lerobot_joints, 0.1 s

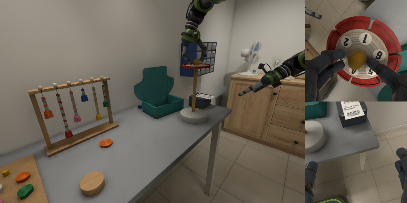R joints 73 -15 97 53 -103 13, 330 -440 168, 70 -13 -70, -19 -98 0, 126, tips 0 -75 146, 12 74 147, -12 74 147. L joints -46 55 35 -23 -90 -91, 550 -266 336, -22 -20 -95, 71 64 -30, 36, tips 0 27 146, 12 -26 147, -12 -26 147. Torso joints 824. Base. Camera 171 430 396, 67 -66 -35, -71 -70 -4
{"right_j1.pos": 73.1, "right_j2.pos": -15.4, "right_j3.pos": 96.7, "right_j4.pos": 53.5, "right_j5.pos": -103.3, "right_j6.pos": 12.9, "right_grip.pos": 100, "right_thumb_x.pos": 0.0, "right_thumb_y.pos": -74.9, "right_thumb_z.pos": 145.6, "right_index_x.pos": 11.5, "right_index_y.pos": 73.6, "right_index_z.pos": 146.7, "right_middle_x.pos": -11.5, "right_middle_y.pos": 73.7, "right_middle_z.pos": 146.7, "left_j1.pos": -46.1, "left_j2.pos": 55.5, "left_j3.pos": 35.2, "left_j4.pos": -22.7, "left_j5.pos": -89.7, "left_j6.pos": -91.4, "left_grip.pos": 28, "left_thumb_x.pos": 0.0, "left_thumb_y.pos": 26.9, "left_thumb_z.pos": 145.8, "left_index_x.pos": 11.5, "left_index_y.pos": -25.9, "left_index_z.pos": 146.7, "left_middle_x.pos": -11.5, "left_middle_y.pos": -26.3, "left_middle_z.pos": 147.0, "t1.pos": 824.4, "forward.pos": 0.0, "left.pos": 0.0, "turn_left.pos": 0.0}

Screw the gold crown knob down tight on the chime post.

{"right_j1.pos": 73.1, "right_j2.pos": -15.4, "right_j3.pos": 96.7, "right_j4.pos": 53.5, "right_j5.pos": -103.3, "right_j6.pos": 12.9, "right_grip.pos": 100, "right_thumb_x.pos": 0.0, "right_thumb_y.pos": -74.8, "right_thumb_z.pos": 145.6, "right_index_x.pos": 11.5, "right_index_y.pos": 73.6, "right_index_z.pos": 146.8, "right_middle_x.pos": -11.5, "right_middle_y.pos": 73.6, "right_middle_z.pos": 146.8, "left_j1.pos": -46.2, "left_j2.pos": 56.2, "left_j3.pos": 33.7, "left_j4.pos": -19.5, "left_j5.pos": -102.5, "left_j6.pos": -58.5, "left_grip.pos": 29, "left_thumb_x.pos": 0.0, "left_thumb_y.pos": 27.8, "left_thumb_z.pos": 145.7, "left_index_x.pos": 11.5, "left_index_y.pos": -25.6, "left_index_z.pos": 146.6, "left_middle_x.pos": -11.5, "left_middle_y.pos": -26.7, "left_middle_z.pos": 147.0, "t1.pos": 824.4, "forward.pos": 0.0, "left.pos": -0.1, "turn_left.pos": 0.0}
